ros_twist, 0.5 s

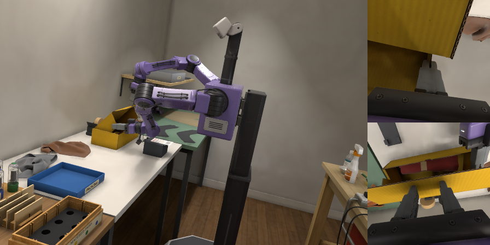R 566 -95 245, 16 0 -99, -1 100 0, 43. L 594 55 128, 99 8 -13, -8 99 -6, 2. Base. Camera -62 1491 554, 19 -96 -22, -96 -23 17

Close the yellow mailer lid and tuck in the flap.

right_twist: {linear: {x: -0.008, y: 0.000, z: -0.033}, angular: {x: 0.00, y: -0.24, z: 0.00}}
right_gripper: {position: 0.043}
left_twist: {linear: {x: 0.000, y: 0.000, z: 0.000}, angular: {x: 0.00, y: 0.00, z: 0.00}}
left_gripper: {position: 0.003}
cmd_vel: {linear: {x: 0.000, y: 0.000}, angular: {z: 0.000}}
